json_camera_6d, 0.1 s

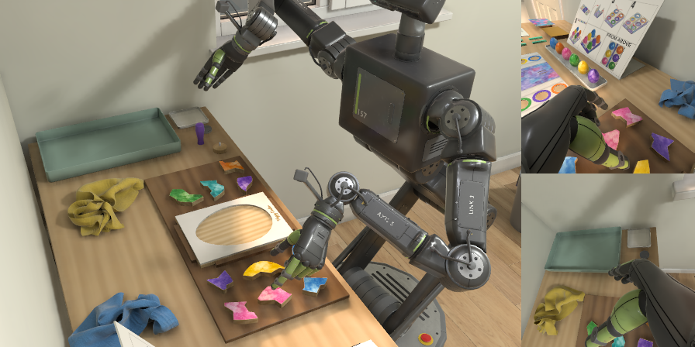R -153 -242 1482, -58 81 -3, -30 -17 94, 96, tips 15 -12 123, 21 106 124, 4 106 125, -13 107 122, -28 104 102. L 33 202 1190, -67 60 44, 1 -58 81, 58, tips 15 5 125, 15 -93 126, 6 -44 74, -10 -40 66, -22 -39 60. Base. Camera 953, 0 -81 -58
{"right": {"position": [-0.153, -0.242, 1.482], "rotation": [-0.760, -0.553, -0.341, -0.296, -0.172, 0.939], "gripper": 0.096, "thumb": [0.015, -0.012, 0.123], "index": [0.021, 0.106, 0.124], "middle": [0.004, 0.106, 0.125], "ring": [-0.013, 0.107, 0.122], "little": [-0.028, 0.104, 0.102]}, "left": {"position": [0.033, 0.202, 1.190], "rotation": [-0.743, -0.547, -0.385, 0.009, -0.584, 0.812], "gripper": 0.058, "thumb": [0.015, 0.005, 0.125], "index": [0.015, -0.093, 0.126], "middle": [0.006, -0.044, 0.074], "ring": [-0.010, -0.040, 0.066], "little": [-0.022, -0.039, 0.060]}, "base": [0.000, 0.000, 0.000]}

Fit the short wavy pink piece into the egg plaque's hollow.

{"right": {"position": [-0.153, -0.242, 1.482], "rotation": [-0.760, -0.553, -0.342, -0.296, -0.173, 0.939], "gripper": 0.096, "thumb": [0.015, -0.012, 0.123], "index": [0.021, 0.106, 0.124], "middle": [0.004, 0.106, 0.125], "ring": [-0.013, 0.107, 0.122], "little": [-0.028, 0.104, 0.102]}, "left": {"position": [0.033, 0.216, 1.200], "rotation": [-0.743, -0.547, -0.386, 0.009, -0.584, 0.812], "gripper": 0.044, "thumb": [0.015, -0.005, 0.125], "index": [0.015, -0.082, 0.126], "middle": [0.006, -0.043, 0.075], "ring": [-0.010, -0.041, 0.066], "little": [-0.021, -0.039, 0.060]}, "base": [0.000, 0.000, 0.000]}
